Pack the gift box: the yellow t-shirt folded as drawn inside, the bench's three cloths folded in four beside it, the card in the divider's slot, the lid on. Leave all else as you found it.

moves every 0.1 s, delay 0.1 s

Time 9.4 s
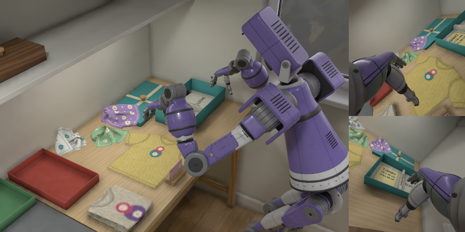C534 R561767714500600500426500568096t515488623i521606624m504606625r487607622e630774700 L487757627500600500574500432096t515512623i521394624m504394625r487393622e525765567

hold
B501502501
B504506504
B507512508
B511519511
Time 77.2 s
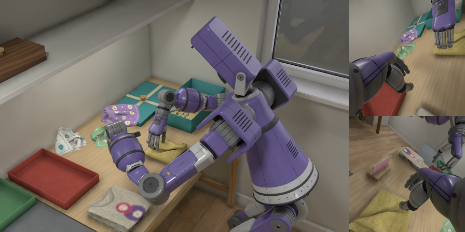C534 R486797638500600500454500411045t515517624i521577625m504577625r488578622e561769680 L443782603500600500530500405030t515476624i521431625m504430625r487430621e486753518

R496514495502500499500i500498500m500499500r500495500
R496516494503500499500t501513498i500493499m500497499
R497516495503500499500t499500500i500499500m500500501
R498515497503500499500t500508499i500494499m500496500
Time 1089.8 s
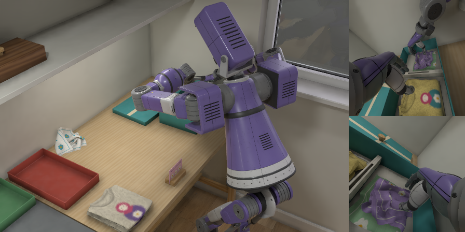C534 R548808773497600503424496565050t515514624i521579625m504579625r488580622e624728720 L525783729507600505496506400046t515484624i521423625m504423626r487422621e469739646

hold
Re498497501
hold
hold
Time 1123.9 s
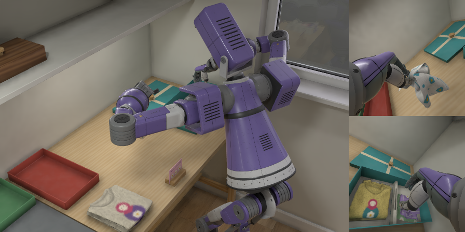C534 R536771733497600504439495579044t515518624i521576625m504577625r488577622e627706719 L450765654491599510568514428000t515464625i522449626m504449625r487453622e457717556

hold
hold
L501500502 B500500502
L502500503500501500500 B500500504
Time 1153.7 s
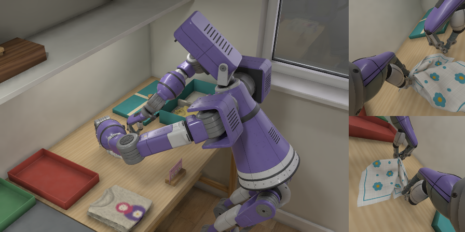C534 R453810674497600500401497511000t513542622i523550625m503551626r487550622e532728714 L420808656497600508531509405000t515464625i522449626m504449625r487453622e462747566

Ri500499500m501499500 L497503499500498500500
hold
Rt501500500
Ri499499499m500499499
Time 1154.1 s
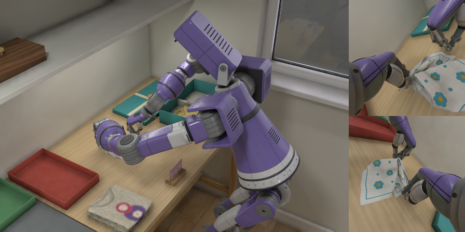C534 R453810674497600500401497511000t513542622i523550626m504551626r487550622e532728714 L419809656497600508534508406000t515464625i522449626m504449625r487453622e463747566

Rt501501500
R500499500r500501500 Lt504465483i497521490
R501498501t501494501i501505501m500506500r500507501 Lt502477490i498510496m500501498r499493501
R503495502t501482502i501517502m499516501r500517501 L499499500t500502498i499490500m500486500r499481501
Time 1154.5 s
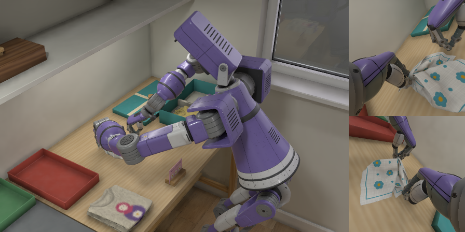C534 R453810674497600500401497511000t513542622i522550625m503551626r487551622e532728714 L419809656497600508534508406000t515464625i522449626m504449625r487453622e463747566

R505493503t501474502i501522502m500524501r500525500 L499498499t500520500i500476500m500480500r500474500
R505490503i500521500m501517500r501520499e504490504 L499498499500499500500t500525501i500475499m500477500r501481500
R506490504i498514499m501513499 L499498499t500519500i500483499m500485500r502492499
R506489504t501496500i498507498r500505499 L498498500500499500500t500507499m500493500r501493499
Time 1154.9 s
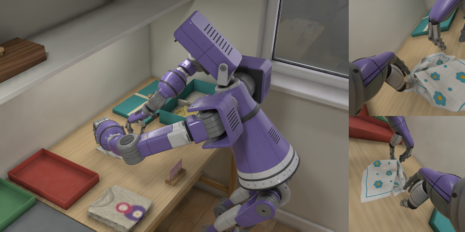C534 R455808675496600500401496511037t514519625i523571627m503572626r487574622e533726716 L418809655497600508534508406034t515478625i521429626m504429625r487429623e463747566

R507491504i498503499r500502500 L498499500500499500500t500501500m500499500r500495499
R506489504 L499498500t500499500
R506490504 L499498499500499500500
R506490504 L499498499
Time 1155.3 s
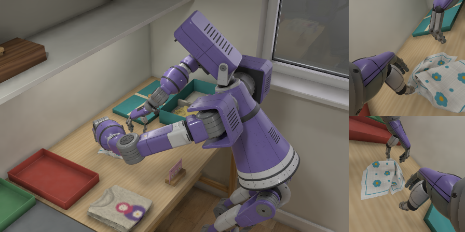C534 R458803677496600500401496511048t515515625i521578625m504578625r488579622e536723718 L418808655497600508535509407047t515484624i521423625m504422625r488423622e462746566

R505492503 L499499499500499500500
R503494502
hold
hold
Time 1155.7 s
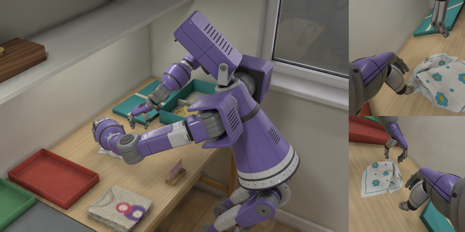C534 R460800678496600500401496511048t515515625i521578625m504578625r488579622e539720720 L417807655497600508536509407046t515484624i521423625m504422625r487422622e462746565

hold
R501498501 L500491499500498500500
R503496502 L500482498500496500500
R504493503 L501474496499494500500e495484490
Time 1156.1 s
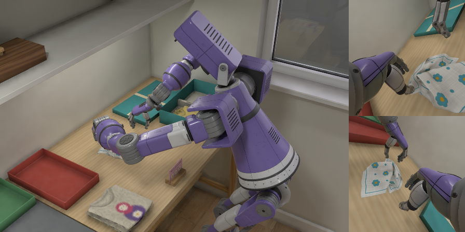C534 R460799679497600500401497511048t515515625i521578625m504578625r488579622e539720720 L417805655497600508538509408046t515484624i521423625m504423625r487422622e462745565

R505493503 L504472495499492500500
R505493502e505492503 L506475494499491499500
R504493502 L508480494499490499500
R504495502 L511488493499488499500
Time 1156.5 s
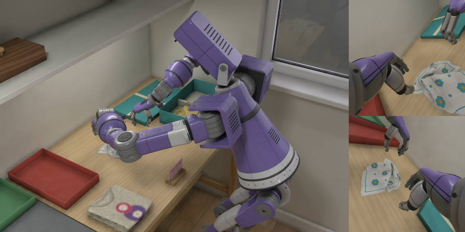C534 R462796680496600500401496511048t515515625i521578625m504578625r488579622e541718721 L419794652497600506549507413046t515484624i521423625m504423625r487422622e461739560

R504497503 L515493492499486500500
R503496503 L519494490500485500500
R503496502 L521495489500485499500
R503497501 L525496487500485499500
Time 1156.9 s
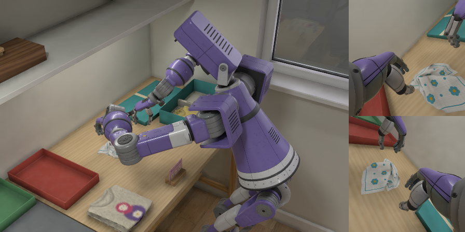C534 R463795681496600500401496511048t515515625i521578625m504578625r488579622e543717722 L425791649496600505563507423046t515484624i521423625m504423625r487422622e461738555

R502498501 L527497486499485499500
R502498501 L528498486499486499500
L528499487499488499500e502501494
L522500490499491500500e501500496
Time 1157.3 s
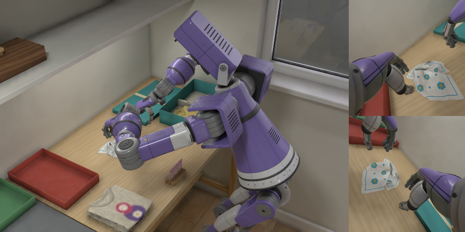C534 R464794681496600500401496511048t515515625i521578625m504578625r488579622e544716723 L436790644496600504578506438046t515484624i521423625m504423625r487422622e463740551

R500500500 L517500493500493500500
L510501496
hold
L500500500
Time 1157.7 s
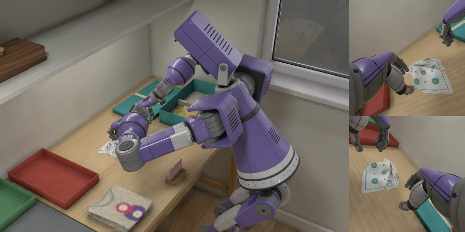C534 R464793681497600500401497511048t515515625i521578625m504578625r488579622e544716723 L443790640495600504584506447046t515484624i521423625m504423625r487422622e463741549

hold
hold
L503502503499497499500
L507504505499493499500
L510508508500489500500
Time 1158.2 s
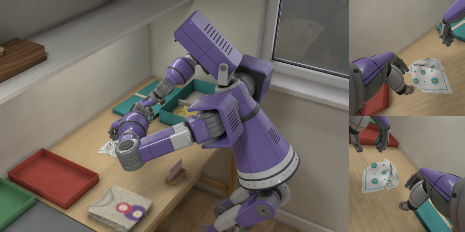C534 R464793681497600500401497511048t515515625i521578625m504578625r488579622e544716723 L444790641496600503586505449046t515484624i521423625m504423625r487422622e463741550

L512512509500486500500
L513516510500484500500
L513518511499484500500
L512520511499484500500e503516529
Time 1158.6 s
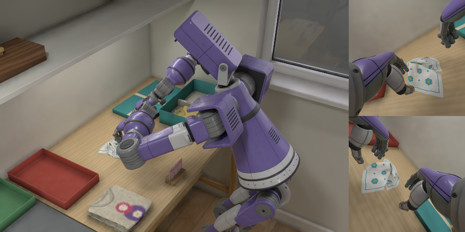C534 R464793681497600500401497511048t515515625i521578625m504578625r488579622e544716723 L448794644496600502593505465046t515484624i521423625m504423625r487422622e463746559

L510521511500484499500e504515527
L509523511500484499500e507517527
L508526511500484500500e510518528
L507529511500486500500
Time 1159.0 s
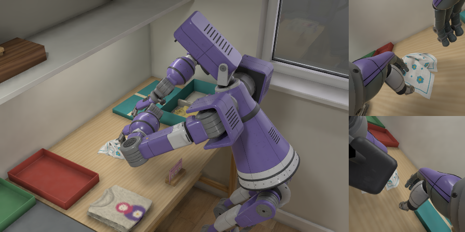C534 R464793681497600500401497511048t515515625i521578625m504578625r488579622e544716723 L452803649497600501599503487046t515484624i521423625m504423625r487422622e465753570

L506530509500488500500
L504524505500492500500
L502517502
L500508500
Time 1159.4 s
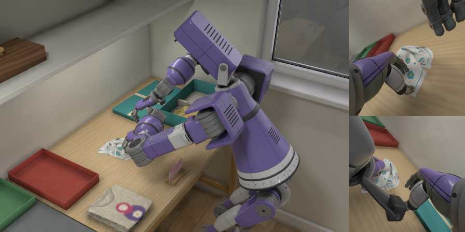C534 R464793681497600500401497511048t515515625i521578625m504578625r488579622e544716723 L455815652497600500600503505046t515484624i521423625m504423625r487422622e470761579

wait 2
Lt500497500i500502500m500503500r500503500
L499502499t500495500i500505500m500505500r500505500
Lm500505500r500505500
Li500504500m500505500r500505500
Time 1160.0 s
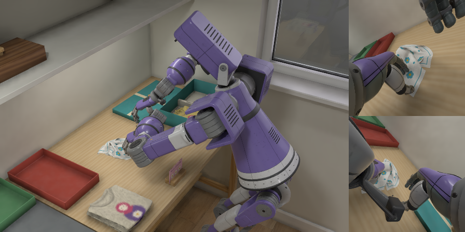C534 R464793681497600500401497511048t515515625i521578625m504578625r488579622e544716723 L455816653497600500600503505043t514482624i521425625m504425625r487425622e470761579

Lt501496500i500504500m500505500r500505500
Li500504500m500505500r500505500
Lt501496500i500504500m500505500r500505500
Lt500496500i500505500m500505500r500505500
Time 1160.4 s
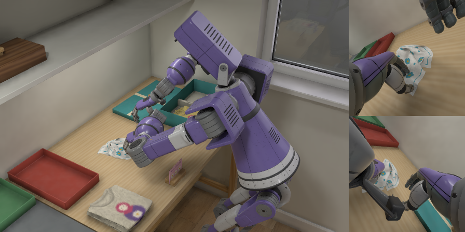C534 R464793681497600500401497511048t515515625i521578625m504578625r488579622e544716723 L455816652497600500600503505034t515479624i521430625m504432625r487431622e470761579

Lt500496500m500505500r500505500
Lt500496500i500505500m500505500r500505500
Lt500495500i500505500m500505500r500505500
Li500505500m500505500r500505500
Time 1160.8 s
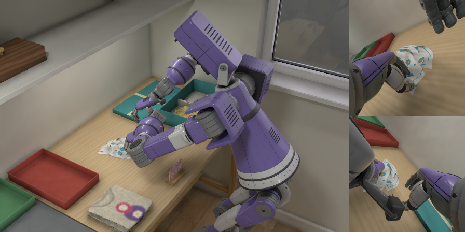C534 R464793681497600500401497511048t515515625i521578625m504578625r488579622e544716723 L455816652497600500600503505025t515476624i521434625m504438625r487437622e470761579

Lt500495500i500505500m500505500r500505500
Lt500495500i500505500m500505500r500505500
L500502500t501495500i500505500m500505500r500505500
Lt501495500i500506500m500506500r500505500
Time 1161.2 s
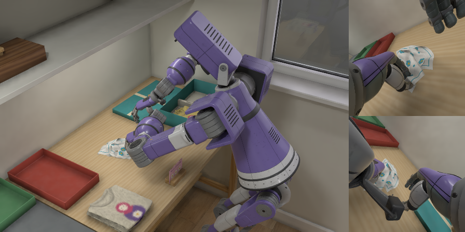C534 R464793681497600500401497511048t515515625i521578625m504578625r488579622e544716723 L455816652496600500600503505014t514471624i521440626m504444626r487444622e470761579

Lt500495500i500506500m500506500r500505500
Lt500495500i500506500m500506500r500506500
Lt500495500i500506499m500505499
Lt500494500i500506499
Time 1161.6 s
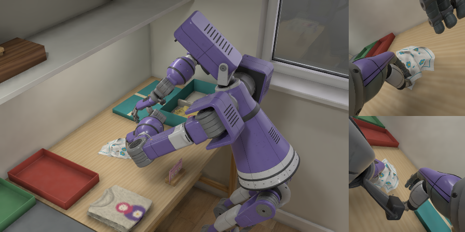C534 R464793681497600500401497511048t515515625i521578625m504578625r488579622e544716723 L454816653496600500600504505004t515466624i521446626m504450626r487449622e470761579

Lt500494500i500505499
hold
Lt501486495i499508497m501505498
Lt503473489i498515494m501509496
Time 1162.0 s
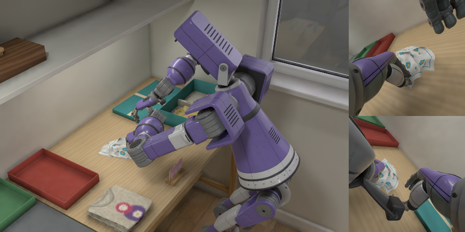C534 R464793681497600500401496511048t515515625i521578625m504578625r488579622e544716723 L455816653496600500600504505000t515463626i521450626m503452626r487453622e470761579

Lt504464482i497521490m502511494
hold
hold
L499502499
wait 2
